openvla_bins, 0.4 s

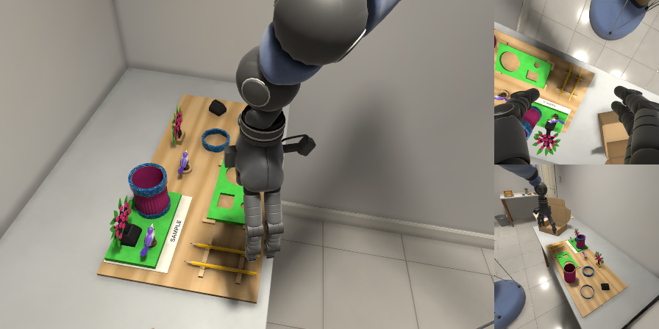R 7 80 597, -7 69 72, 20 72 -67, 133, tips 0 -79 177, 15 77 178, -15 77 178. Base. Camera 1469, 7 -68 -72

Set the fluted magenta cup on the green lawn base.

139 79 196 133 78 76 197 128 132 128 128 123 128 128 123 128 128 128 128
